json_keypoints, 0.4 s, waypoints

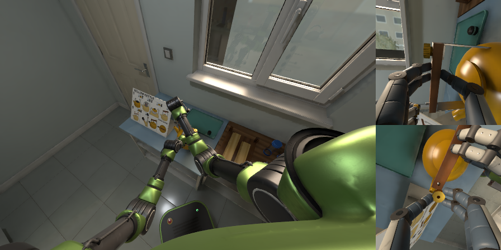R 675 -135 224, 1 0 -100, -95 33 -1, 15, tips 0 -18 145, 12 17 146, -12 13 145. L 596 -202 171, 65 -75 -14, -9 11 -99, 11, tips 0 9 141, 12 -19 145, -12 -19 146. Base. Head -18 52. Camera 103 -23 926, 58 -19 -79, -31 -95 0
{"right": {"points": [674.3, -135.1, 343.6, 691.7, -140.8, 223.7, 658.3, -129.2, 223.5], "thumb": [0.0, -17.7, 145.5], "index": [11.5, 16.9, 146.4], "middle": [-11.5, 12.5, 145.3]}, "left": {"points": [518.6, -112.3, 187.5, 594.9, -200.5, 155.4, 597.7, -203.8, 186.1], "thumb": [0.0, 8.9, 141.3], "index": [11.5, -19.1, 145.3], "middle": [-11.5, -19.2, 145.6]}, "base": [0.0, 0.0, 0.000], "head": [-0.317, 0.916]}

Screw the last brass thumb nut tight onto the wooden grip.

{"right": {"points": [672.0, -140.7, 340.3, 682.2, -143.9, 220.3, 662.8, -137.3, 220.2], "thumb": [0.0, -12.0, 143.5], "index": [11.5, 9.0, 143.8], "middle": [-11.5, 10.4, 144.6]}, "left": {"points": [517.4, -110.7, 179.8, 593.7, -199.2, 150.7, 595.8, -201.6, 170.5], "thumb": [0.0, -2.3, 136.1], "index": [11.5, 4.7, 134.5], "middle": [-11.5, 5.2, 135.1]}}
